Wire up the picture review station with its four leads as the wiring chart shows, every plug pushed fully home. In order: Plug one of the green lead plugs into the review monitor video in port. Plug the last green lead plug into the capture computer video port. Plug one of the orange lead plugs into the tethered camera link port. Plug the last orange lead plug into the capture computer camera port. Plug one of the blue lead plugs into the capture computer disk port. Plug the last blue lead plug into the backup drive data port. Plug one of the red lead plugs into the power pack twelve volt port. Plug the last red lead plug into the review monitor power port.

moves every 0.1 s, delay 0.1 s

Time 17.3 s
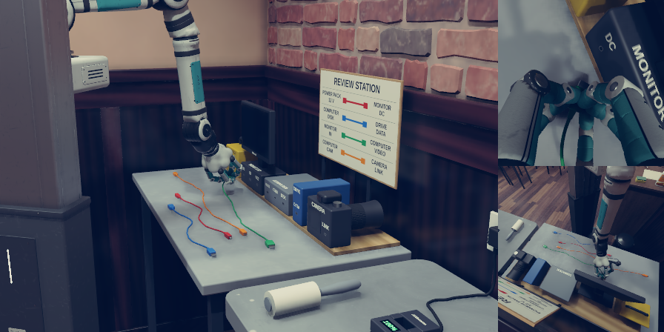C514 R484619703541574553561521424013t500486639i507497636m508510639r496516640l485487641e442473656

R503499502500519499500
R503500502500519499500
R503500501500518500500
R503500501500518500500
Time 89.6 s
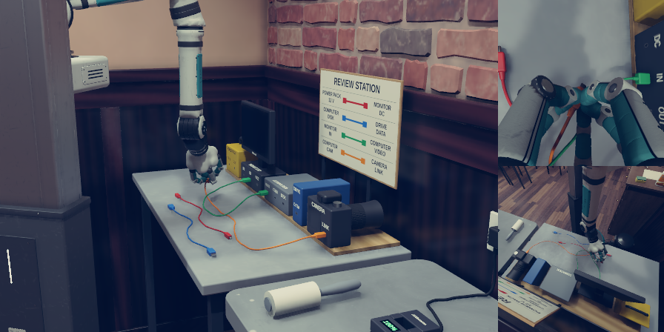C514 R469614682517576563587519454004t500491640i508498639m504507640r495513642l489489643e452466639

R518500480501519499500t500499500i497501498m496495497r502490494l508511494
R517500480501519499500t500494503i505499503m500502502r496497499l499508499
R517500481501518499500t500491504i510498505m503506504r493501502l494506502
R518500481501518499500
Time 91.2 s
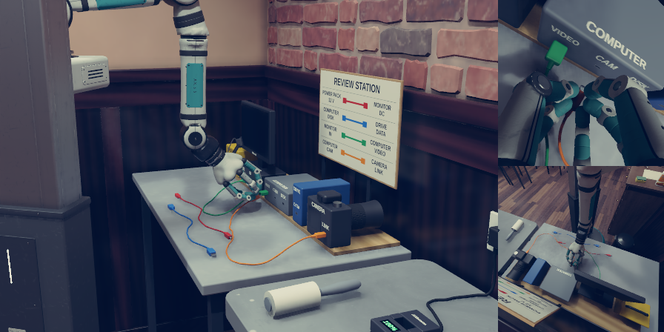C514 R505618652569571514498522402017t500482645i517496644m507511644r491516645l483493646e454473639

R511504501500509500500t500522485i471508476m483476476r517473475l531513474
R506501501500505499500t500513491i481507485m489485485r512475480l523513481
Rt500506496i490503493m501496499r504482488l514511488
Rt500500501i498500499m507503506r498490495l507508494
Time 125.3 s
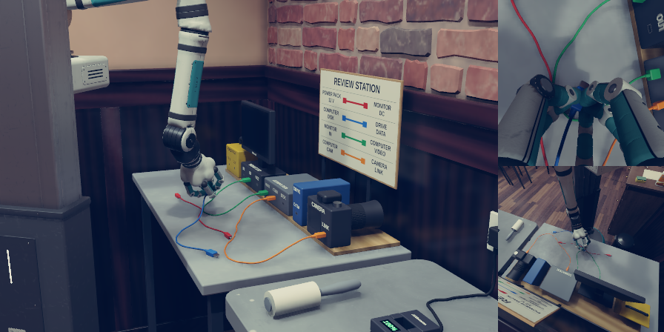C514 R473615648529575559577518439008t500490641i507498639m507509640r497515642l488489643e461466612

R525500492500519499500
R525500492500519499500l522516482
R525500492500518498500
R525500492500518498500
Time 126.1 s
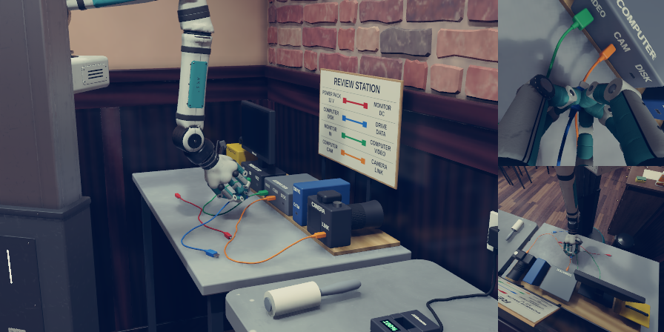C514 R497616640558573535533518407008t500490640i507498638m507509640r497515642l488489643e461468619

R525502494500519499500m488484485
R525504496500518499500
R524506499500517499500
R520506500500515499500
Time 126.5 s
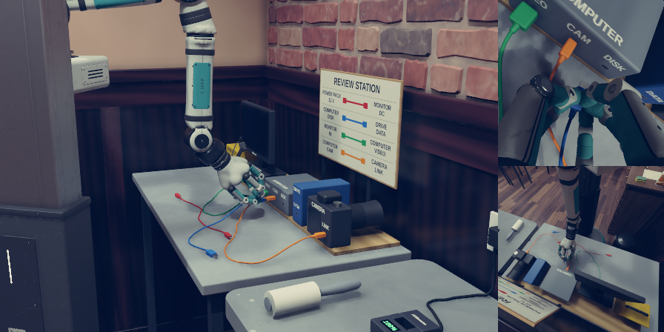C514 R509618638566573519507519402008t500490640i507498638m507509640r497515642l488489643e460471625

R514505501500512499500
R508503500500507500500
R503500500500503500500
hold
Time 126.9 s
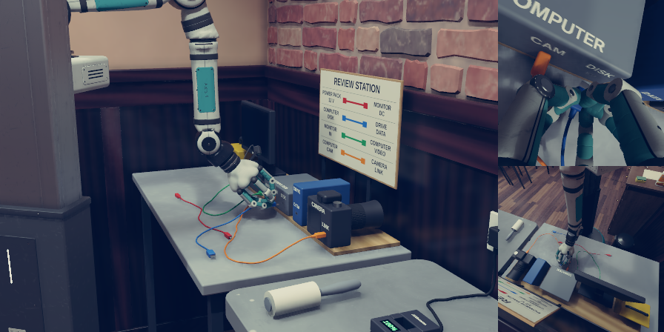C514 R514620638568572509493519402008t500490640i507498638m507509640r497515642l488489643e459473628

hold
hold
R500499499500498499500
R502499497502494498500
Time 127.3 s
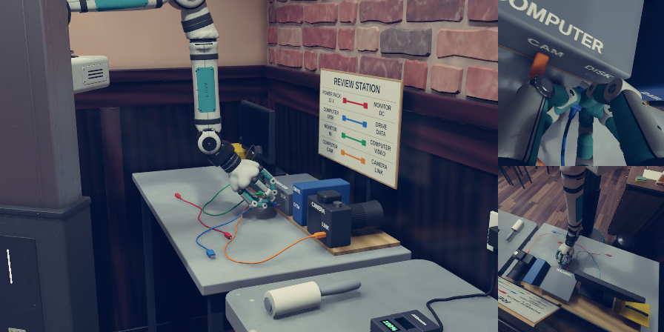C514 R515620638569572509493519402008t500490640i507498638m507509640r497515642l488489643e459474628

R503499495504491498500
R503499494504489498500
R503499496503492498500
R503499499502496499500
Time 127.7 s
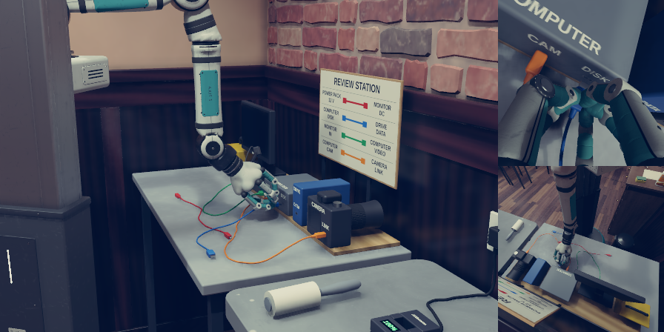C514 R516620636569569522507524403008t500490640i507498638m507509640r497515642l488489643e462475620

R503499501
R502499501
R502499501
R502499501m488484486
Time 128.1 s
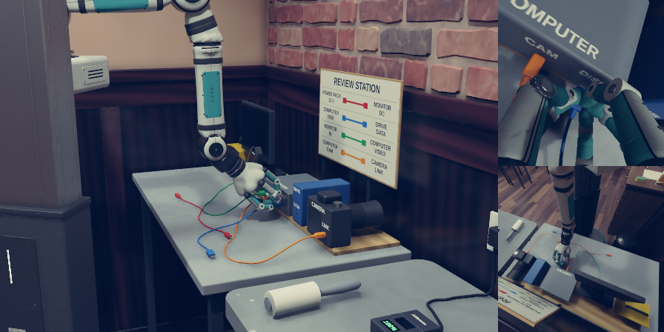C514 R518620637568569523508524403008t500490640i507498638m507509640r497515642l488489643e462476619

R502499501
R502499501
R502499501
hold
R502499501
hold
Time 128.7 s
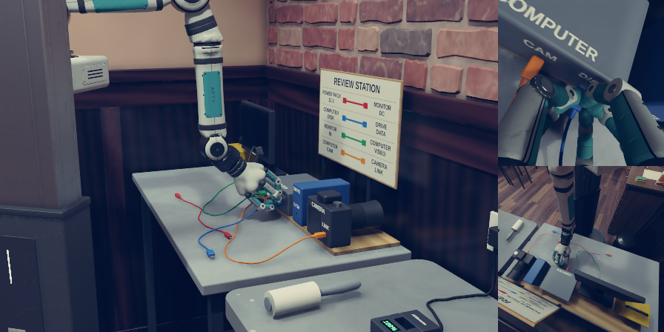C514 R518620637568569523508524403008t500490640i507498638m506509640r497515642l488489643e462476619

hold
R501499501501500497500
R500499500502500493500
R499499500503500490500
R498499499504500489500
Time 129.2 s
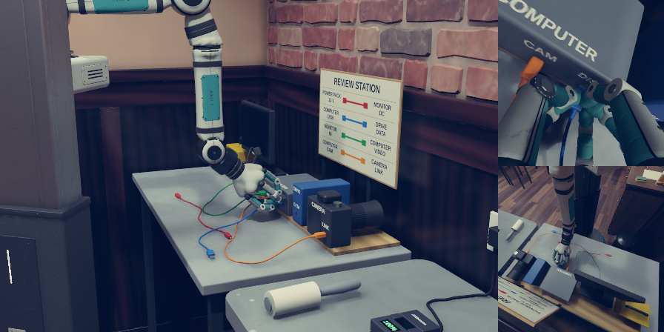C514 R518620637574563525510526404008t500490640i507498638m506509640r497515642l488489643e462479619

R500499500503500491500
R502499501502500495500
R504498502
R506499502r509477483
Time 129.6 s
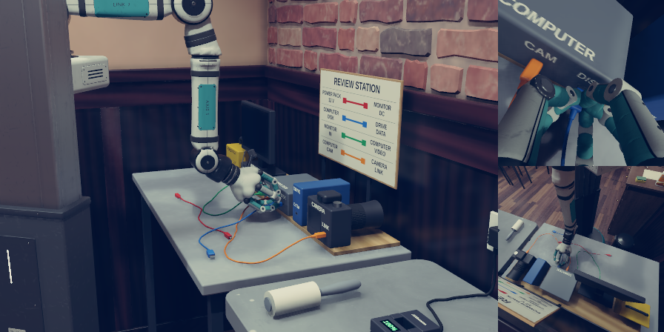C514 R518620637579556526512528405008t500490640i506498638m506508640r497515642l488489642e463483619

R507499502
R508499503
hold
Rt500510493
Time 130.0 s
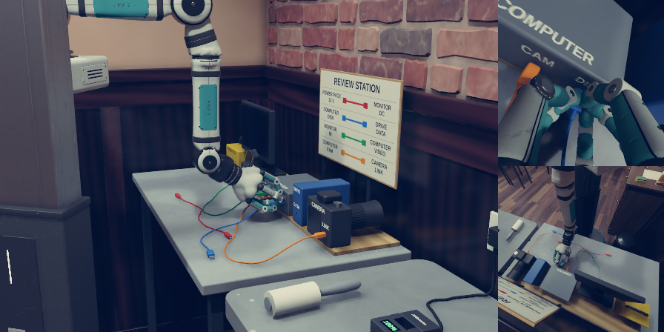C514 R520620638579556526512528405008t500490640i507498638m506508640r497515642l488489642e463483619

hold
hold
R505498502
R506498502
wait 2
R505498502t500505497i493502495m494492494r505488493l512508493
R504498502t500499500i499500500m500499500r500499500l501500500
R504498501i501500500m500501500r499500500l499500500
R502499500r500500499
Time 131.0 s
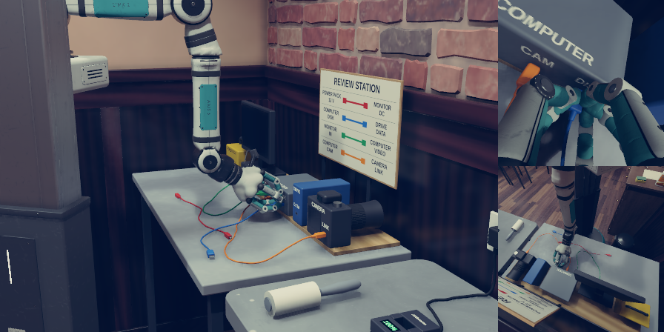C514 R520620638579556527512528405010t500489641i507497639m507509641r497516643l488489643e463483619

R498500499t500500499i500500499m500500499r500499499l500500499
R497500499i501500499m500500499r500499499l500500499
R496500499t500496500i505498501m503503500r497502500l496500500
R496499498t500487503i514496505m507510503r491507502l489500502
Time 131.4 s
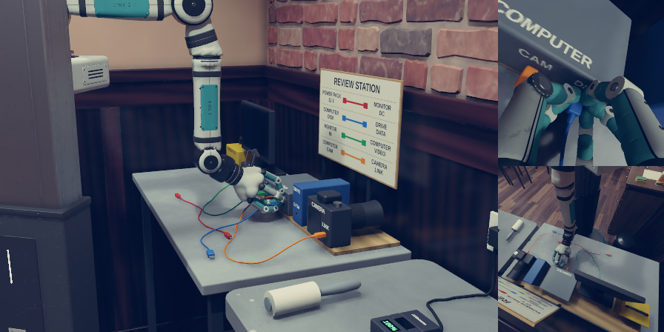C514 R521620638579555527512528405013t500487641i509497639m508511641r496517643l486487643e463484619

R495498498t500484505i517494507m509513505r489509503l486501503
R494497498t500486505i516495506m508512505r489507503l488502503
R493495498t500492503i513496504m506508503
R492494497t500496501i512496503r496502501l496501501
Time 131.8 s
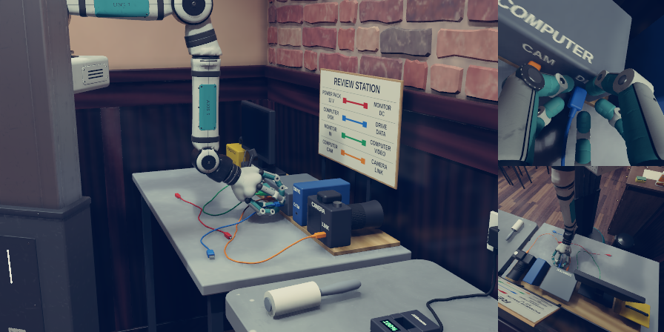C514 R518619637579556527512528405044t500470646i524492644m517523646r484525646l472489646e463482619

R488492496i510497502
R486490495t500499500i504499501
R491492496i499500500r499500500l499500500
hold
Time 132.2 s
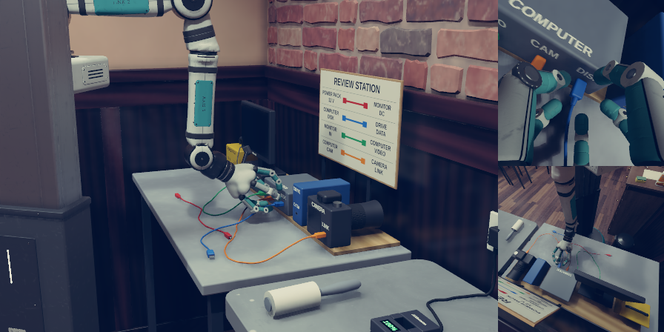C514 R514616636579556527512528405049t500468646i534489647m519526646r481527647l469490646e463479618

hold
hold
R488492496r501499500
R478486491500501500500t500504499i494502498m497495498r504495498l505502498
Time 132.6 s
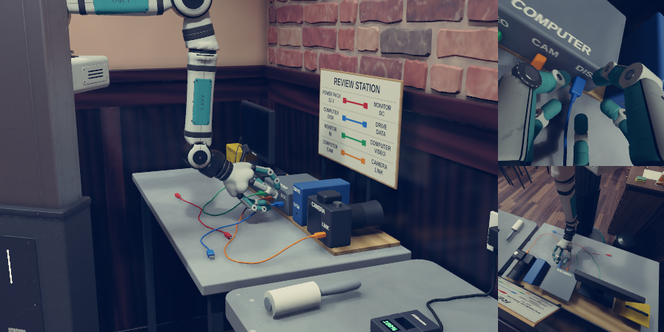C514 R512615635579556527512528405049t500467646i532489647m519526646r481526647l469490646e462478618

R477486486500506501500t500501500i499500500m500499500r500499500l501501500
R480491484501512502500t500502499i496501499m498497499r502497499l503501499
R484494483501516503500t500498501i501500501m501502501r498502501l498499501
R486497482501518503500
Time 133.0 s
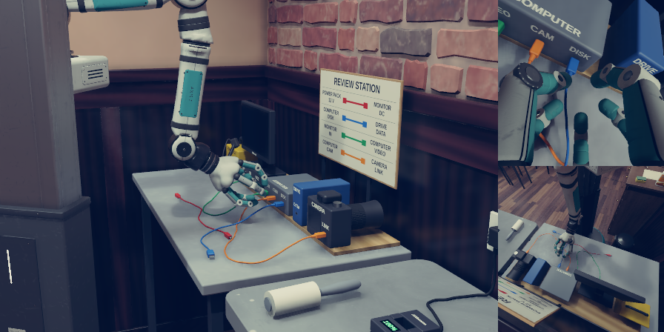C514 R503610628580558515496529404044t500469646i529490646m518524646r483524646l471491646e461473621

R487497482501518503500
R486497482501518503500
R486497481502519503500
R486497481502519503500
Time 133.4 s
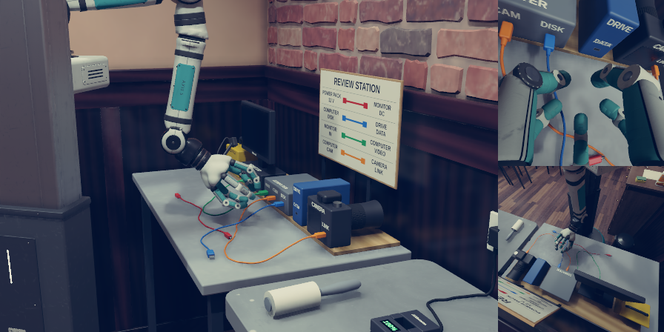C514 R498610619579562494469531410048t500468647i530490647m519525646r481526647l470490646e459470626

R487498481501518503500
R487498482501518503500
R487499482501518503500
R488499481501519503500
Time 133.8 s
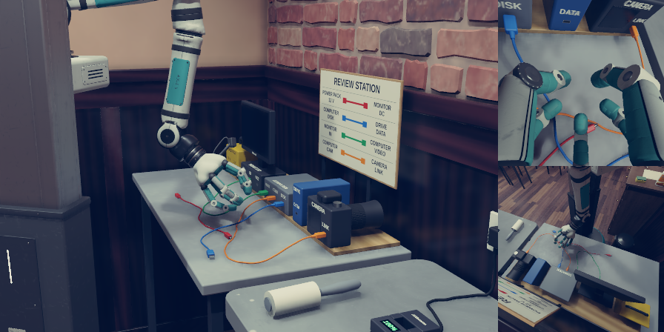C514 R492609610571565475445531423048t500468647i530490647m519526646r481526647l470490646e457467630

R488500481501519504500
R488501481501518504500
R488502481501518503500
R488503481501518503500
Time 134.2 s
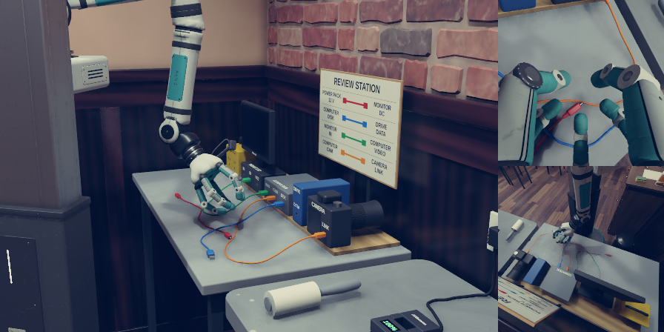C514 R486610602559570458424529442048t500468647i530490647m519526646r481526647l470490646e456465630

R487503481501518503500
R487504481501518503500
R488504482501518503500
R488504481501518504500
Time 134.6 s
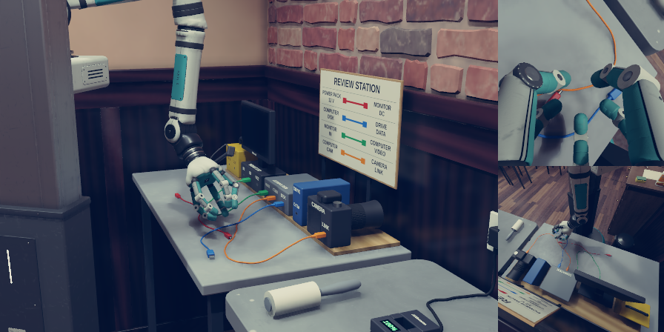C514 R481612593542573446410526465048t500468647i530490647m519526646r481526647l470490646e457465628

R488504480502518504500
R488504481502518503500
R489503483501516503500
R490503485501514503500
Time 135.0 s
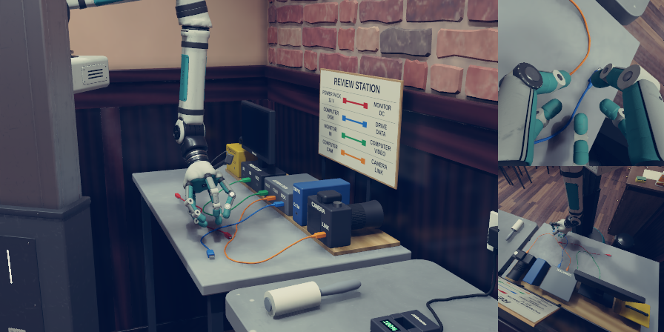C514 R475614585523576439403522490048t500468647i530490647m519526646r481526647l470490646e459465622

R493502488501511502500
R494501492500507501500
R497500496500504501500
R499500499
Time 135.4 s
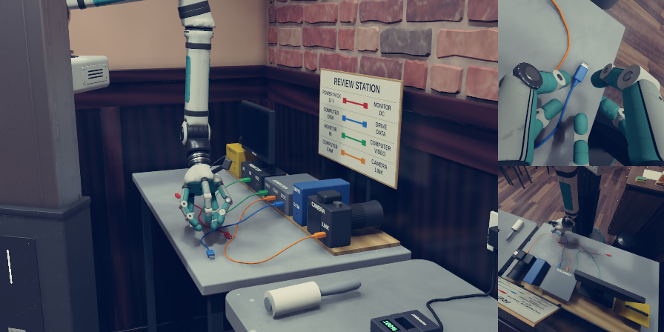C514 R473615581514577437402519502048t500468647i530490647m519526646r481526647l470490646e460465619

hold
hold
R500505491500499499500
R502510482
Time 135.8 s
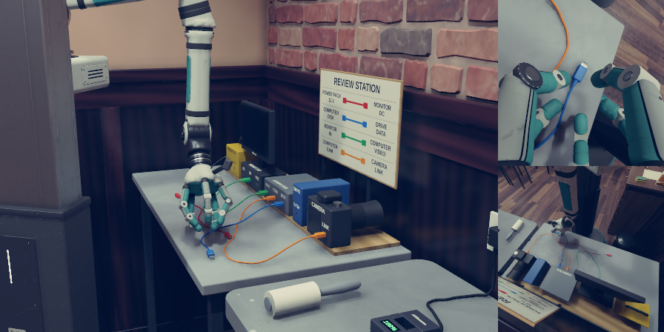C514 R473616581514577438402519502048t500468647i530490647m519526646r481526647l470490646e460465619

R503512479500499500500
R504512481
R502512485499499499500
R501510489
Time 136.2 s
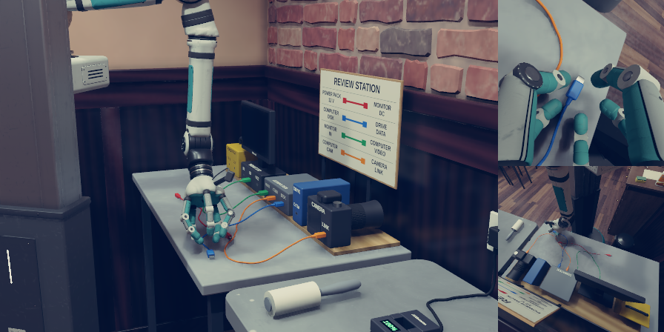C514 R475622571515576437402520501048t500468647i530490647m519526646r481526647l470490646e463472611

R501509491
R501509492t500502500i498500500m499499500r501499500l501501500
R500506495t500506500i495501500m497496500r503496500l504502500
R500502499t500509500i492502500m495493500r505493500l508503500
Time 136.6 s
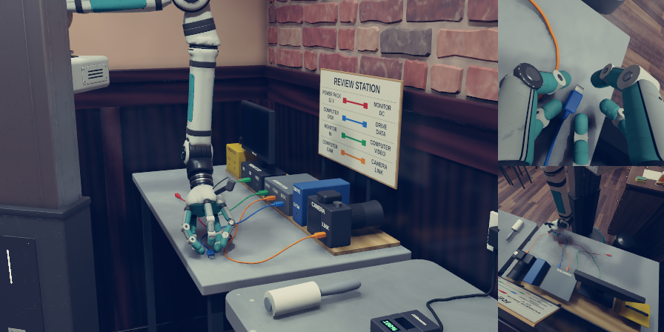C514 R475626568515576437402520501046t500469647i529490647m518525646r482525647l470490646e464476608

R499501500t500506500i490503500m494492500r506491500l510503500
R499501500t500506500i495502500m497496500r503496500l505501500
R499501500t500505500i495502500m497496500r499500500l498500500
R499501500t500505498i494502497m496495497r504493496l506504497
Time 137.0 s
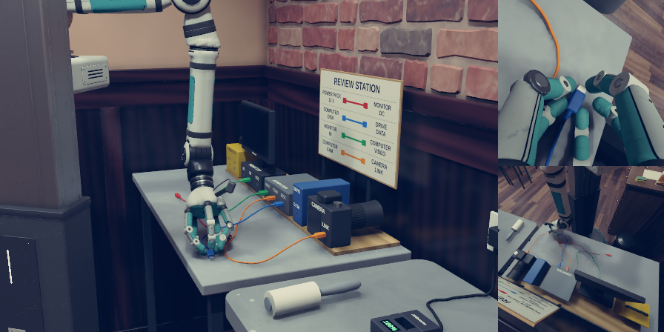C514 R476626568515576437402520501030t500478647i521493647m513518647r487520647l477491647e464477608

R499498500t500510494i486505491m491488491r510485491l516507491
R499494500t500515490i479507485m487482485r514478484l524510485
R498491500i482506488m489485488r511479486l522510486
R496488500t500508495i488504492r507481488l517512488
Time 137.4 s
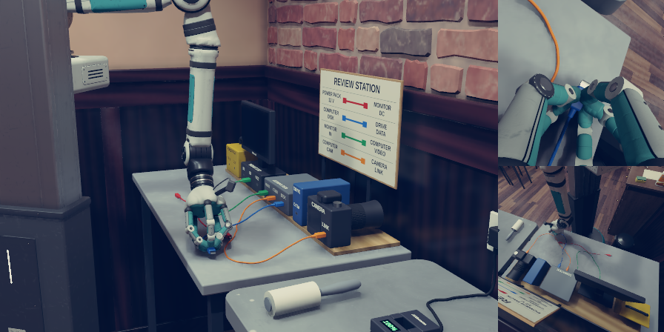C514 R475625568515576437402520501009t500489641i508497639m506508640r496514642l486489643e464475608

R495483501l516513488
R494482501l516514488
R496488500r506482488
R498495500
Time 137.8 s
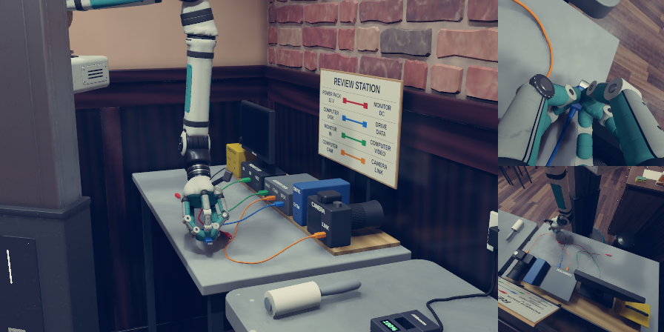C514 R474619569516576437402520500008t500489641i508497639m506508640r496514643l487489642e463470608

hold
hold
R504499504500496500500t500509494i487505490m490487489r508479485l518515486
R508498510500491500500t500511493i485505488m489485487r509478483l520516484
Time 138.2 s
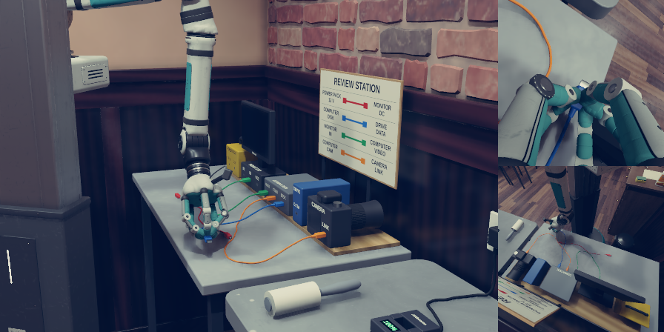C514 R474618569516576437402520500008t500489641i508497639m506508640r496514643l487489642e463469608

R512496515500487500500t500511492i484505488m489485486r509477482l521516483
R516495517500485499500i485505488
R518495518500483499500t500506496i491503494m492490492r505482488l514514489
R518495519500482499500t500504497i494502495m494491493r504484490l512513491
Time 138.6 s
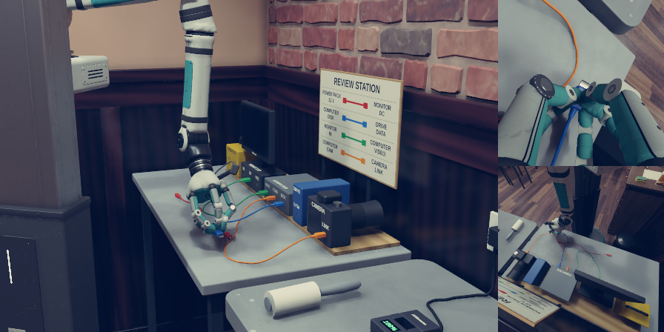C514 R482617576531576443405521477008t500489640i506498638m506509640r497514642l487489642e462467612

R518495519500482499500
R518496519500482499500
R518497519500482499500i493503495
R518497519500482499500t500506496i491503494m492490492r504482488l514514489
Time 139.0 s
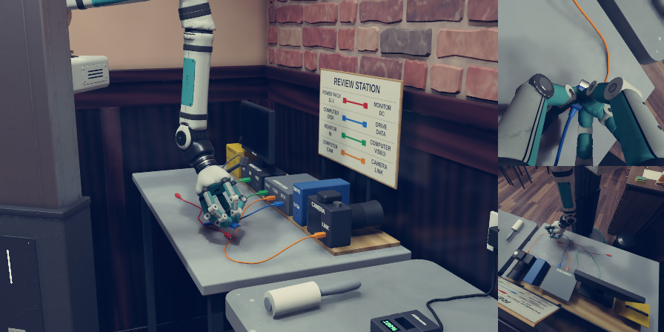C514 R491615585546575453415521452009t500489641i507497639m507508640r497514642l487489643e461466615

R519498519500482499500t500507496i490504493m491489491r505481487l516515488
R519499519500483499500i489504493r506481487
R518500519500483499500t500508495i488504492m490487490r506480486l517516487
R518501519500482499500t500509494i487505490m490486488r507478484l518516485
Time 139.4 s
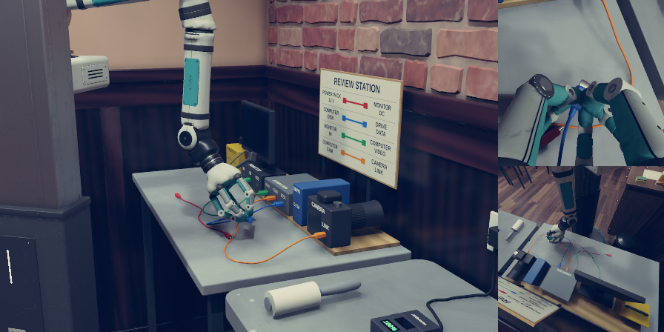C514 R500615594557575466431522431008t500489641i507497639m506508640r497514642l487489643e461467615

R519501518500482499500t500511493i485505488m488484486r509477482l520517483
R519500518501482499500
R519500519501482499500
R519501519500482499500
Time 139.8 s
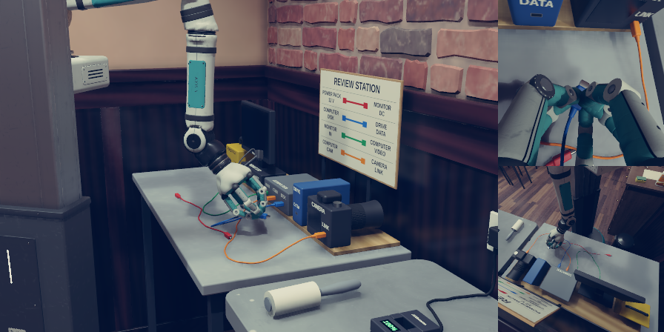C514 R507616602564574481449522417008t500489641i506498638m507508640r497514642l487489643e462468614

R519502518500482499500
R519503517500482499500r508476483
R518505515500483500500
R517507513500485500500
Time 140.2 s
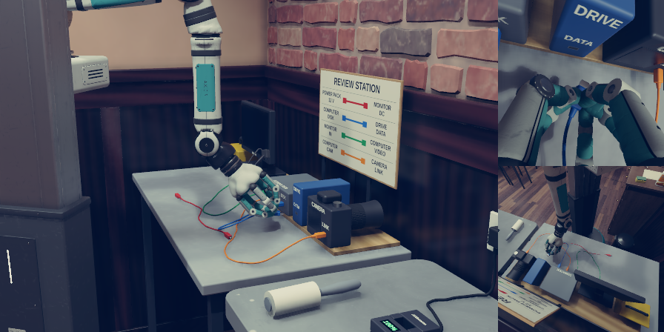C514 R517618612568573500477522405008t500489641i506498638m507508640r497514642l487489643e463471610

R513506510501488499500r508476482l520518483
R509504508501491499500
Rr507476482
R500499501500498500500
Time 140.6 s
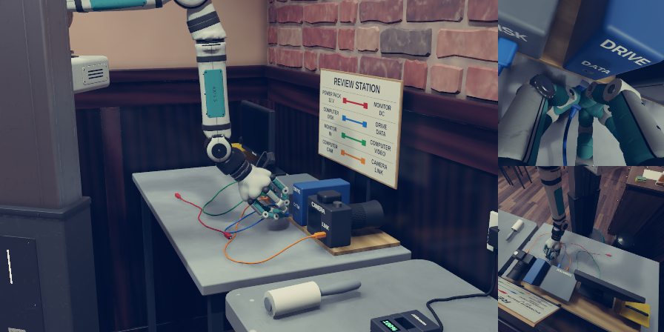C514 R522620615568573509490522403008t500489641i506498638m507508640r497514642l487489643e464474608

R499499500
hold
hold
R501499498502495499500
R503499497503490498500
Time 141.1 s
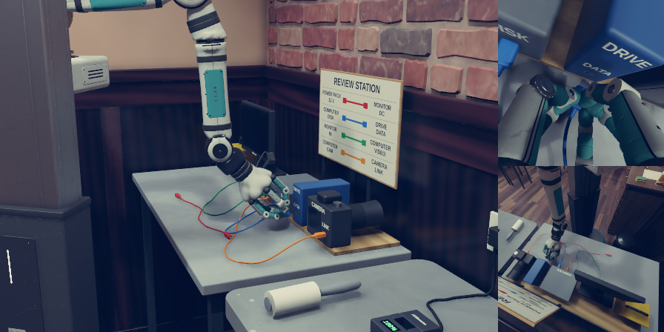C514 R522620615568573510491522403008t500489641i506498638m507508640r497514642l487489643e464474607

R504500496504488498500
R504500497504489498500
R503499498502493499500
R503498500
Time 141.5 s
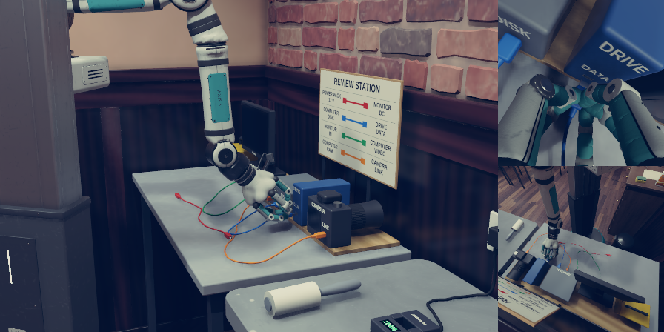C514 R524620615567570525508527404008t500489641i506498638m507508640r497514642l487489643e465476598

R502499502
R502499502
R502499501l519519483
R502499501
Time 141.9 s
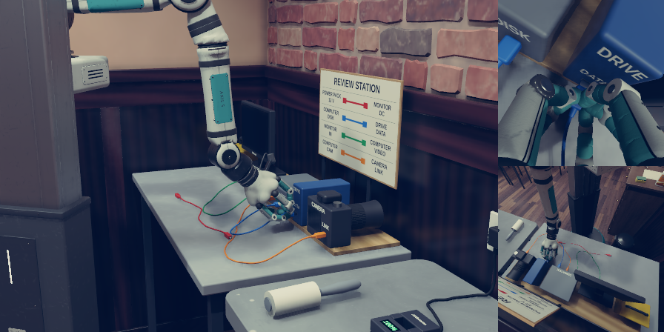C514 R525620615566570526509527404008t500489641i506498638m507508640r497514642l487489643e465476598

R503499501
R503499501
R503499501r506475482
hold
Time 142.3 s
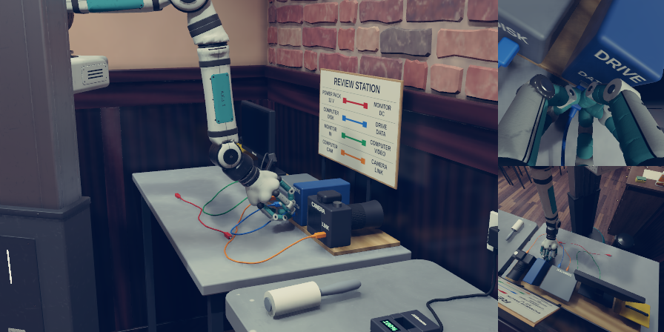C514 R526620615566570526509528404008t500489641i506498638m506508640r497514642l487489643e465476599

hold
hold
R501499501501500497500
R499500500503500492500
R498500500504500489500
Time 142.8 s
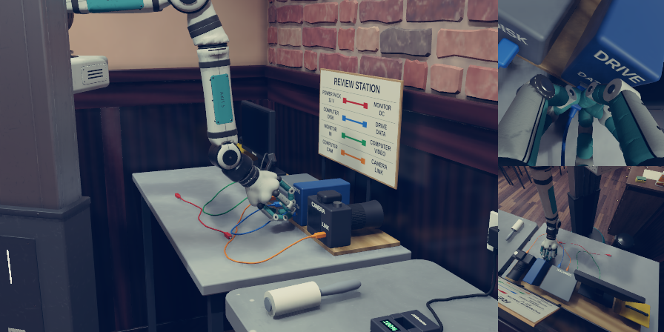C514 R526620615570566528510529405008t500490641i506498638m506508640r497514642l487489643e465478598

R498499500504500488500
R499499500503500491500
R502499501502500495500
R504498502
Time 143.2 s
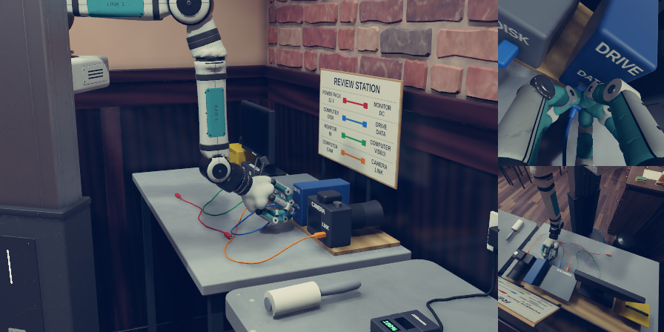C514 R526620615577557530514531406008t500490640i506498638m506508640r497514642l487489643e465483597

R506498502t500510493
R507498503
R507498503r509477482l521515483
R507499503
